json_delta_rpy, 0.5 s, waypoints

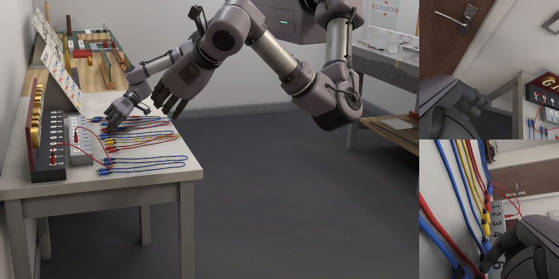R 438 -539 14, 73 -7 -69, 32 91 25, 8, tips 12 31 123, 22 64 126, 5 44 74, -11 40 66, -27 38 59. L 498 249 368, -33 -83 -46, -84 3 55, 96, tips 15 12 123, 26 -105 124, 5 -106 125, -16 -106 122, -40 -102 103. Base. Camera 961 1306 648, -43 -84 -34, -89 46 0

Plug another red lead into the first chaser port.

{"right": {"position": {"x": 0.1, "y": 1.4, "z": -3.3}, "rotation": {"roll": 0.3, "pitch": 0.2, "yaw": 0.1}, "grip": 0.01, "thumb": {"thumb_x": 3.1, "thumb_y": 3.1, "thumb_z": 1.3}, "index": {"index_x": -1.2, "index_y": -7.1, "index_z": 0.1}, "middle": {"middle_x": 0.0, "middle_y": 0.0, "middle_z": -0.6}, "ring": {"ring_x": -0.1, "ring_y": 0.0, "ring_z": -0.6}, "little": {"little_x": -0.2, "little_y": 0.0, "little_z": -0.2}}, "left": {"position": {"x": -0.1, "y": 0.7, "z": 0.1}, "rotation": {"roll": 0.2, "pitch": -0.3, "yaw": 0.1}, "middle": {"middle_x": 0.0, "middle_y": 0.1, "middle_z": 0.0}}, "base": {"forward": 0.2, "left": 0.2, "turn_left": 0.0}}
